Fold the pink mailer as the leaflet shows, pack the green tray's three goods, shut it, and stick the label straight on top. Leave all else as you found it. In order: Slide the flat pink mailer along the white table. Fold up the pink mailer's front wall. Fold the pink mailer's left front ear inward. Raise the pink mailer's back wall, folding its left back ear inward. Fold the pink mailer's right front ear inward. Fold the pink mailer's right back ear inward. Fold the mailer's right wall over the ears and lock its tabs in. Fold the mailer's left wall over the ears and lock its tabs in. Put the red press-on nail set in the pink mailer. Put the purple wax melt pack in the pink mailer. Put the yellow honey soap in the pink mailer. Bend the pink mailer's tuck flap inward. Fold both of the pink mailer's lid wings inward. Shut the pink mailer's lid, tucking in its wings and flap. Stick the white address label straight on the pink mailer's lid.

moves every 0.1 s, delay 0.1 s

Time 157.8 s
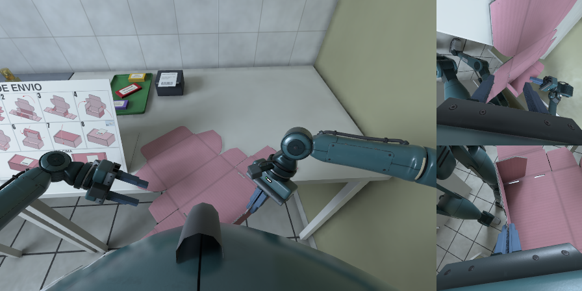C549 R518632304460586469436498576003e606571288 L443640314585551493550423540062e383591248 E496549

L500511498
L500501500500500501500
L500500500
hold
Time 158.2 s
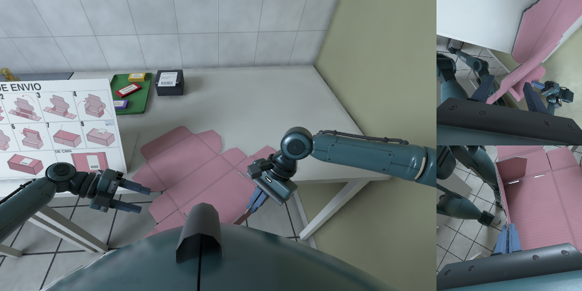C549 R518632304461586469436498576003e606570288 L443643313585552493549424541062e384591247 E496549

hold
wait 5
L519509497500499500500
L535516495500499500484
L528510497
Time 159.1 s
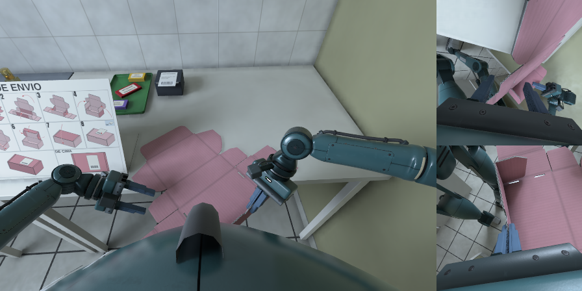C549 R518632304460586469436498576003e606570288 L451647312585552494549424542056e386594247 E496549

L511499501500499500475
L503495502
L503494503500500500477
L504494504
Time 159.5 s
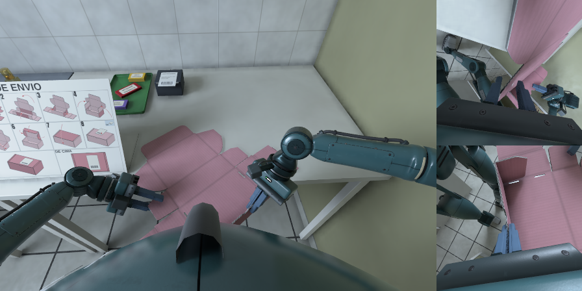C549 R518632305460587469436498577003e606570287 L454645313585552494549424542022e387595248 E496549

L505494503500500500478
L504494503
L502497502
hold
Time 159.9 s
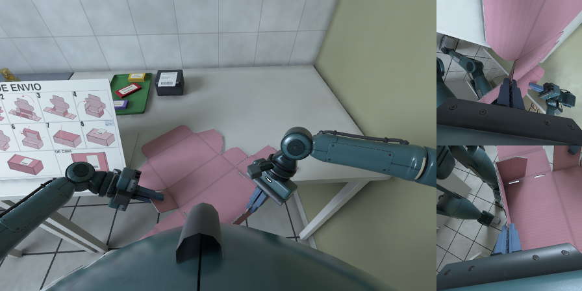C549 R518632305460587470436498577003e606570288 L456642314586551494549423541002e387594249 E496549

L501501502500500501500
R499500502500502500500 L502498508506502506500
R498500506500505500500 L504495516512505512500
R498500508499508500500 L507492521517507516500
